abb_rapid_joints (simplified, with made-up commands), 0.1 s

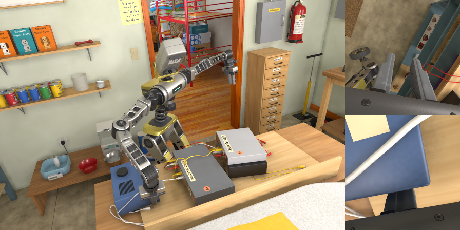R joints 67 86 -88 65 -79 82 -161, 300 -614 42, -15 13 -98, 68 74 0, 0. L joints 85 87 -59 119 -85 107 -86, 345 397 273, 17 5 -98, 88 -46 13, 24. Torso joints 398. Base. Camera 840 -1186 897, -49 74 -47, 86 51 -10
T_ROB_R: MoveAbsJ [67.2,86.4,-87.5,65.2,-78.8,81.6,-160.7], v10, fine, tool0;
T_ROB_R: g_MoveTo 0.0;
T_ROB_L: MoveAbsJ [85.4,87.2,-58.5,118.6,-84.6,106.9,-85.9], v10, fine, tool0;
T_ROB_L: g_MoveTo 24.4;
Set_torso [398.0];
Set_base [0.0,0.0,0.0];

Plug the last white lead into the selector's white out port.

T_ROB_R: MoveAbsJ [65.3,85.4,-88.4,63.9,-77.7,79.1,-161.7], v150, fine, tool0;
